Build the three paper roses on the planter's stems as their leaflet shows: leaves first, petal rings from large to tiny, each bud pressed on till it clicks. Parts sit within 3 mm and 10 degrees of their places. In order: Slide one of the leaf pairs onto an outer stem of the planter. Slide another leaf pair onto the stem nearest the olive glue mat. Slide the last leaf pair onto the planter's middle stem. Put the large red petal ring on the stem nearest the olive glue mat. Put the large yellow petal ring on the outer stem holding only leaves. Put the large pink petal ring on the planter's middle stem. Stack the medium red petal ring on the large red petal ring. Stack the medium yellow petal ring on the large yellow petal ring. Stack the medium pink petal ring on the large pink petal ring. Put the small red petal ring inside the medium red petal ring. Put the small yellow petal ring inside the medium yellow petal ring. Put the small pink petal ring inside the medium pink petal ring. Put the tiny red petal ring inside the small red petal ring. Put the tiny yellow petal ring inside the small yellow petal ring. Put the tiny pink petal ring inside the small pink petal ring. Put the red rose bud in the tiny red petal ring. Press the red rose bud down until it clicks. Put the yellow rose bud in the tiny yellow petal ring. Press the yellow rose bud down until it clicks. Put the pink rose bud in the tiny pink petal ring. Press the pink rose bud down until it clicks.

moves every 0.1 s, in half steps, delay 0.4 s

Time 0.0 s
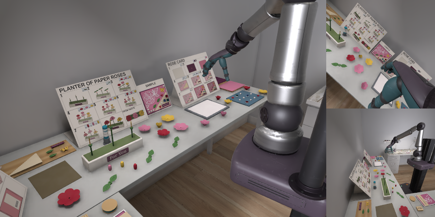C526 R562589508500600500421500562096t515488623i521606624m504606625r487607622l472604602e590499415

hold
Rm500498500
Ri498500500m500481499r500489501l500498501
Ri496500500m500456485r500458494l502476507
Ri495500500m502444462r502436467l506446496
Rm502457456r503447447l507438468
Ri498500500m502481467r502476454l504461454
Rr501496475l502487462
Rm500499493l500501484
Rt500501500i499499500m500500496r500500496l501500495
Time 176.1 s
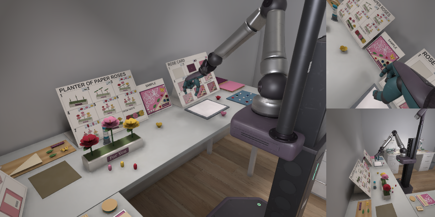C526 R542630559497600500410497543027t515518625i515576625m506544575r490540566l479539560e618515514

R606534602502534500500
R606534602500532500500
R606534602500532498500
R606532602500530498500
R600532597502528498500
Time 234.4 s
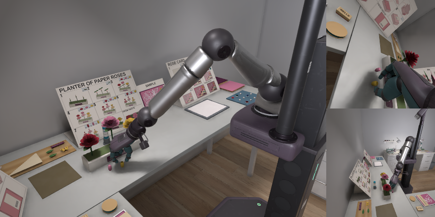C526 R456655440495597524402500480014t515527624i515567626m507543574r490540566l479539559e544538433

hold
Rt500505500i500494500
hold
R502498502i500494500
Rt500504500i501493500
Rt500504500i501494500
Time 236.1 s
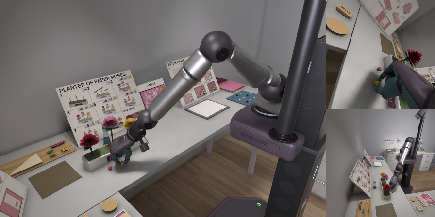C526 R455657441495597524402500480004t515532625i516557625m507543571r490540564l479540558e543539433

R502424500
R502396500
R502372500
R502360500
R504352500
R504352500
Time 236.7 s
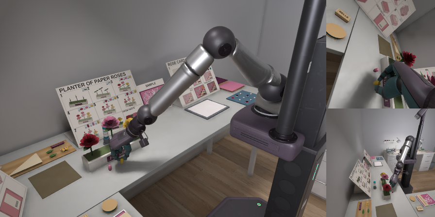C526 R455650440495597523402500480004t515532624i516558625m507543571r490541563l478539557e545536433

R505356511500504500500
R507368527500510498500
R511398549500524498500e541474492
R512434572500536496500
R516466588500546496500
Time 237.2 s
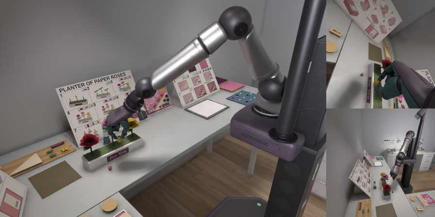C526 R455623440495597523402500480004t515532624i516558625m507543571r490541563l478539557e556523437

R515484598501550494500
R517494604501550494500
R517498602501550494500
R516504596500552496500
R515514586500550496500
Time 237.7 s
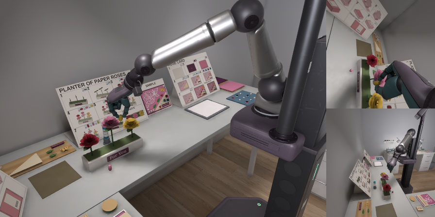C526 R458607452502597524400502499004t515532624i516558625m507543571r490541563l478539557e564517436

R512540570500538496500
R512566554500524498500
R508572535
R506564517
R505540507
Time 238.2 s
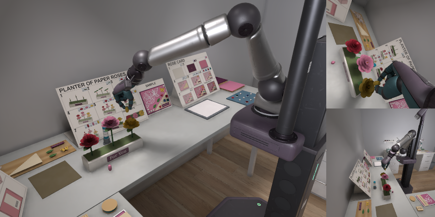C526 R461608471513597521406505533004t515532624i516558625m507543571r490541563l478539557e561520433

R504520502
hold
hold
hold
R504504498
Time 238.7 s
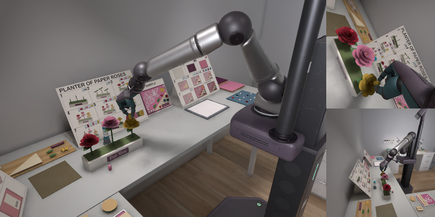C526 R462620476515597520409506540004t515532624i516558625m507543571r490541563l478539557e555526432

R504508498
R504512498
R504512500
R504512500
R504510500
R502508500
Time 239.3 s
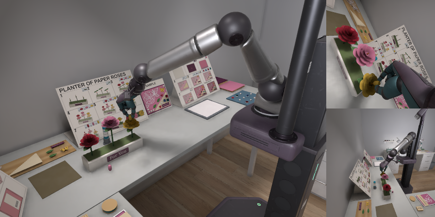C526 R462621476515597520409506540004t515532624i516558625m507543571r490541563l478539557e555526432

hold
hold
hold
hold
R502496498t500502500i500499500
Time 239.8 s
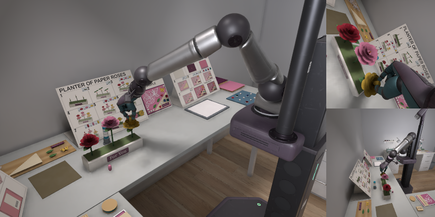C526 R463623476515597520409506540004t515532624i516558625m507543571r490541563l478539557e554527431

Rt501500500i500499500
R502494500t500498500i500502500
Rt500498500
R504496500
Ri500503500m500500501
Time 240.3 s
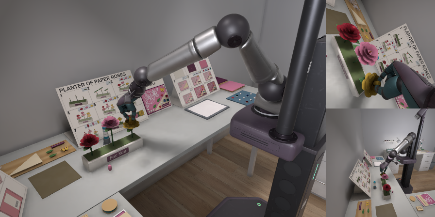C526 R462624476515597520409506540004t515532624i516558626m507543571r490541563l478539557e554528431

Rt500501500m500500502r500500502l500500502
hold
Rt500506500i500496500m499500503r500499503l500500503
hold
R502500500t500506500
Rt500501500i500499500
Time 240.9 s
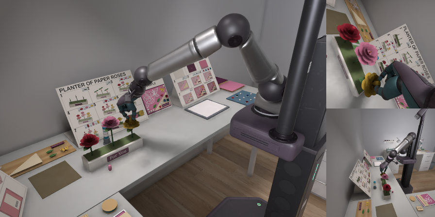C526 R462623476515597520409506540007t515530625i516561625m507543572r490541564l478539557e554527431

Rt501507498i501494498m500500499r500500499l501500499
Rt501513495i502488495m500500497r500500497l501500497
Rt502516494i503485494
R502502500m500500497r500500497
R504504500t502516495i502486495m500500497r500500497l501500497
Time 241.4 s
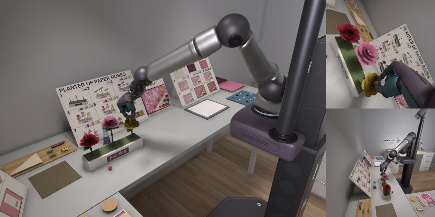C526 R462623476515597520409506540002t515534625i516559626m506543575r490540566l478539560e554527431

R504508498m500500497
R504512498m500500497r500500497
R504514498m500500497r500500497l500500498
R506516501498500498500
R506518501m500500497r500501498l500500498
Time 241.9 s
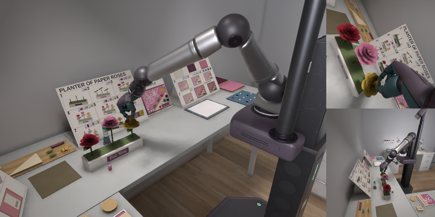C526 R462623476515597520409506540000t515536624i517557625m506544571r490540562l479539556e554527431

R506520501
Rm500500497r499501499l500501499
hold
R506512501m500501498r499501499l500501499
R506506501
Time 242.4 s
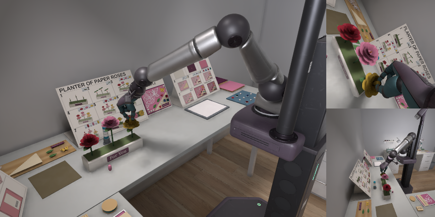C526 R462624476515597519408506540000t514536624i516557625m506544566r491540558l479539553e553528431

R504500502
R504494502m500500499r500501499l500501499
hold
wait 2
R502472500t501512496i502489496r500501500
R502448500t500504499i500496499
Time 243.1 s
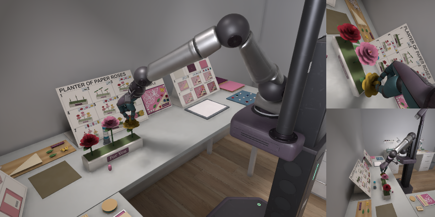C526 R462624476515597519409507540000t514536624i516557625m506545563r490541557l478541551e554527432

R505416492500496502500t500498500i500502500r500499500
R508406485500492500500t500487501i499513501m500500502r500499502l500499501e542462507
R510420479500478500500t500488501i498512501m500500504r500500504l501498505e543460515
R513446477500464500500i499509501m500497506r500499504l500499504e537460530
R513472475500454502500m500499507l500499503e533458544
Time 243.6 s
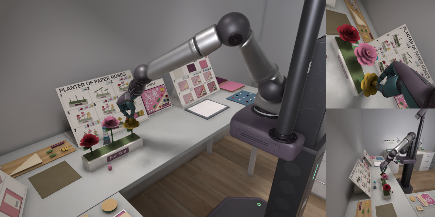C526 R462621476515597519409507540000t515540623i517552623m506545563r490543556l478541551e555526432

R515486475500450502500m500500503r500499506l500500502e530460554
R513490473502448502500m500500502e526462559
R513494469500448502500m500500502l501500502e523466563
R514496467500448502500m500500502r500500502
R512496467500448502500m500500502l500500502
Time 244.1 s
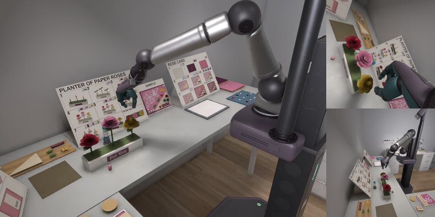C526 R464607473512597521403507525012t515528624i515566625m506543569r490541560l478540555e563518436

R510498467500448502500m500500502l500500502
R508496467500448502500m500500502
R503498458498448504500
R497498449498448504500m500501502
R488500442498446504500m500501501
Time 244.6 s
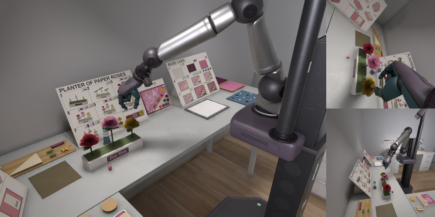C526 R465607467503597524401506490013t515527624i515566625m506543572r490540566l479539557e568511448

R480504440498448504500
R471522438498452504500
R463546438498460504500
R456578441498474504500
R452604444498486504500
